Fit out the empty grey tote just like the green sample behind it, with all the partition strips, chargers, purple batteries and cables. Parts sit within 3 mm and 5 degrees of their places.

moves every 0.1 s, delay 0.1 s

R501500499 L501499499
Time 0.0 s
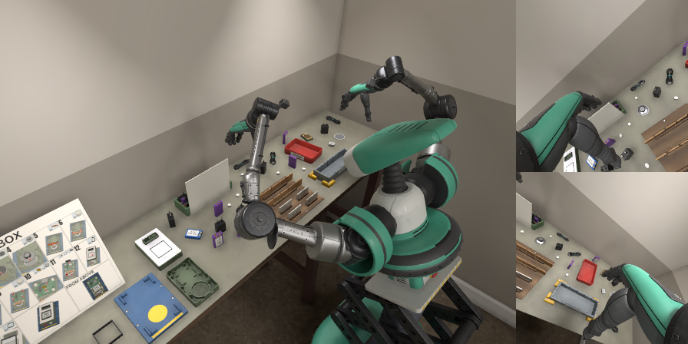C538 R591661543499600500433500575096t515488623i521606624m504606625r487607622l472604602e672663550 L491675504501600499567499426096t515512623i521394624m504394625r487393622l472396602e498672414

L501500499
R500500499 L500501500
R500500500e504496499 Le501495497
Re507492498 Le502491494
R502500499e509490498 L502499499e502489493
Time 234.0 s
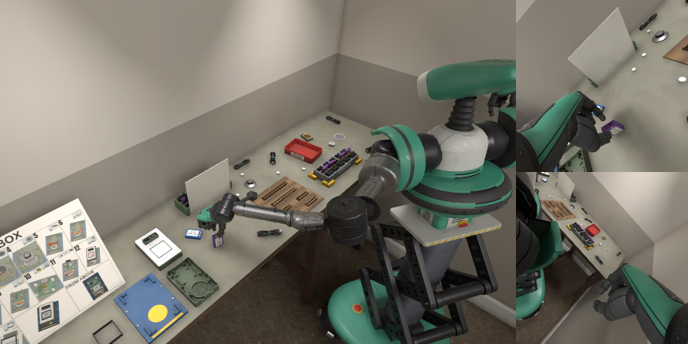C538 R718660536500600502413499550003t515534624i516560625m506543574r490540566l478539560e772674481 L466724452501600499562499421010t515471624i516435625m507457574r490460566l479460559e554656400

L500507500
hold
hold
hold
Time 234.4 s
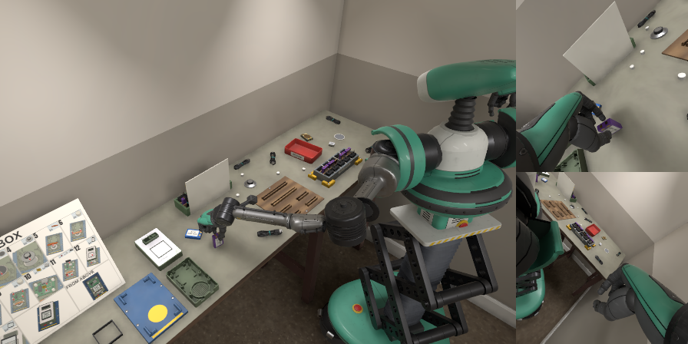C538 R718660536500600502413499550003t515534624i516560625m506543574r490540566l478539560e772674481 L466727453501600499561499421010t515471624i516435625m507457574r490460566l479460559e553657400

Lt500495500i500505500
hold
Lt500495500i500505500
Lt500496500i500505500
Lt500496500i501505500
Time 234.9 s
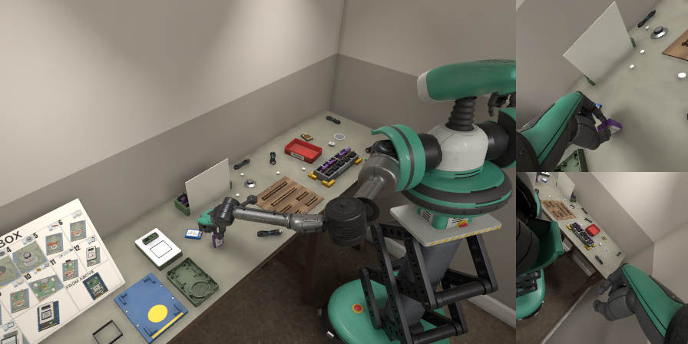C538 R718660536500600502413499550003t515534624i516560625m506543574r490540566l478539560e772674481 L466727453500600499561499421003t515467624i516440626m507457574r490460566l479460559e553657400

Lt500498500i500502500
Lt501495498i501505498
Lt501490497i502511496m500500497r500500497l500500498
Lt502486495i503515494
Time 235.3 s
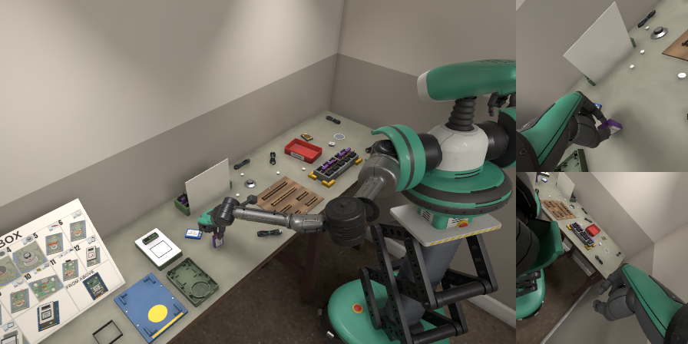C538 R718660536500600502413499550003t515534624i516560625m506543574r490540566l478539560e772674481 L466727453500600499561499421001t515466625i516442626m507457574r490460566l479460559e553657400

Li502514495m500500497l500500497
L500497500t501486495i502514495m500500497r500500497
L500492500m500500497l501500498
L500487500m500500497r500500497l501499498
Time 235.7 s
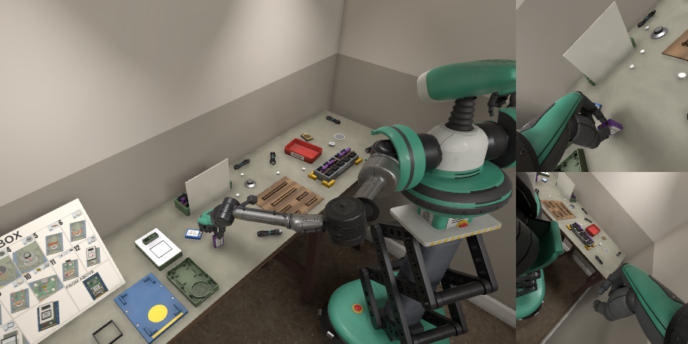C538 R718660536500600502413499550003t515534624i516560625m506543574r490540566l478539560e772674481 L466727453500600499561499421000t515464624i516443625m507456570r491460563l479460556e553657400

L500484500
L501484500t502487496m500500497r499500497l500500498
L500485500
L500488500m500500497r500499498l500500498
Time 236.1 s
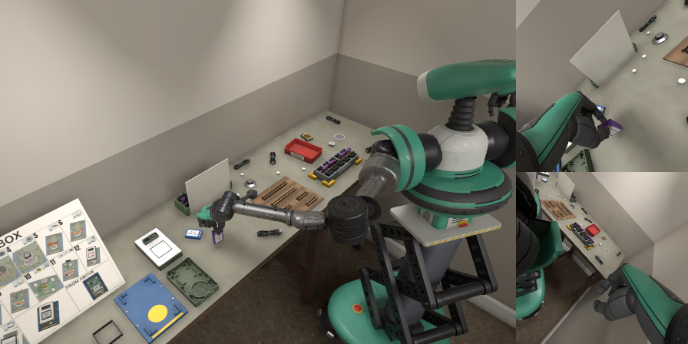C538 R718660536500600502413499550003t515534624i516560625m506543574r490540566l478539560e772674481 L467721453500600499561499421000t515464624i516443626m507456567r491460560l479460554e554655400

L500491500
L500494500m500499498r500499499l500499498
hold
Lm500499498r499499499
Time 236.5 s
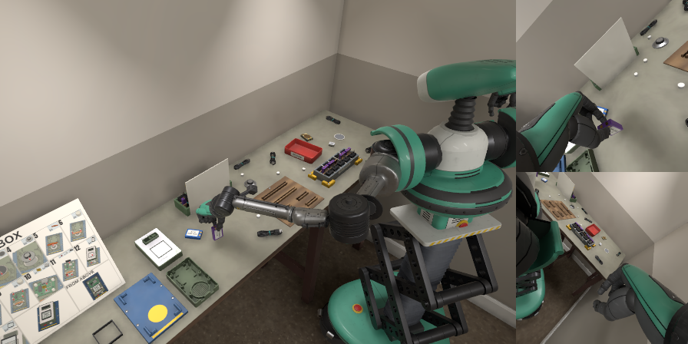C538 R718660536500600502413499550003t515534624i516560625m506543574r490540566l478539560e772674481 L466717453500600499561499421000t515465624i516443625m507456564r490459557l479459552e555654400

hold
hold
L501487502r500499499l500499500
L504477506
L515477518
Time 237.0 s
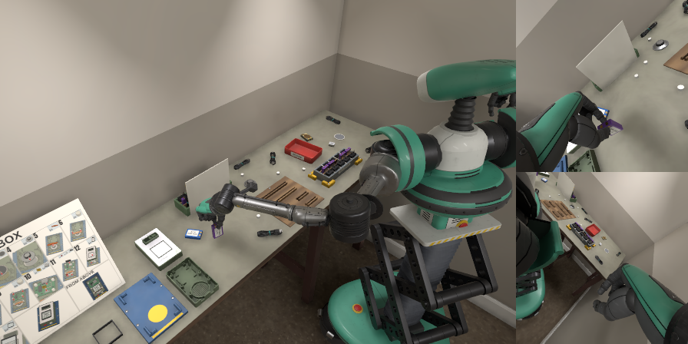C538 R718660536500600502413499550003t515534624i516560625m506543574r490540566l478539560e772674481 L467712454500600499561499421001t515465624i516443625m507455563r490458556l478458551e555652399

L525484532
L532492543500499500500
L536497548500498500500
L538499549500498500500
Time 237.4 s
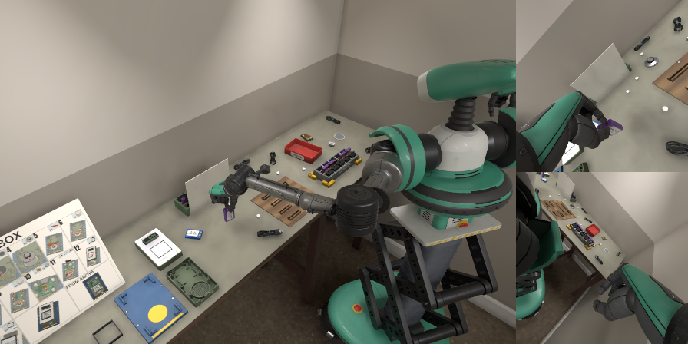C538 R718660536500600502413499550003t515534624i516560625m506543574r490540566l478539560e772674481 L478708468500600499562499422001t515465624i516443625m507455563r490458556l478458551e557646399

L538500549501498500500e496481508
L539500550501498500500e492485510
L539500550501498500500e487489513
L538499550501498500500e482494515
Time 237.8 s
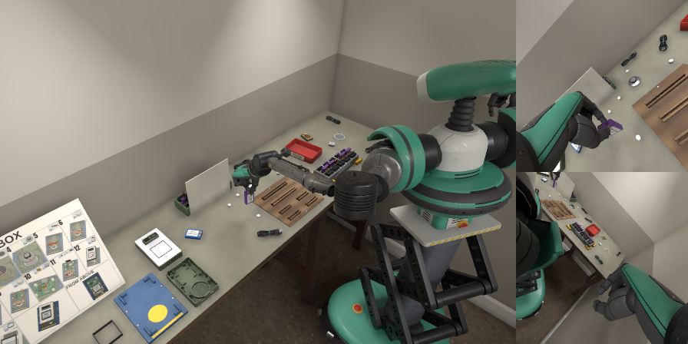C538 R718660536500600502413499550003t515534624i516560625m506543574r490540566l478539560e772674481 L495708489499600499565499424001t515465624i516443625m507455563r490458556l478458551e556637402

L538500549501498500500e477502517
L538500548500497500500e472508521
L539500548500497500500e468512526
L541500546501497500500e468516530
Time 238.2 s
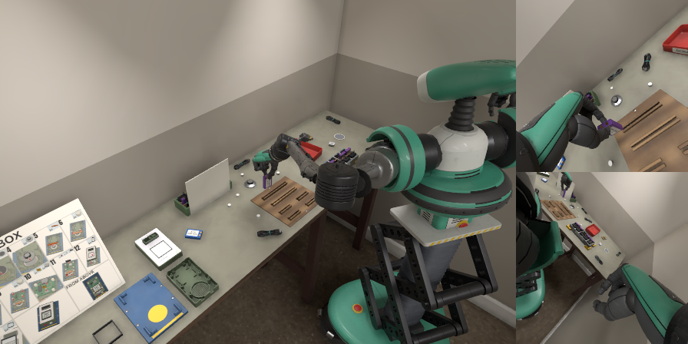C538 R718660536500600502413499550003t515534624i516560625m506543574r490540566l478539560e772674481 L511708510499600499567500426001t515465624i516443625m507455563r490458556l478458551e546637409

L544500543
L548500540500498500500
L550499536500497500500
L552500533500497501500t503486496r500499500
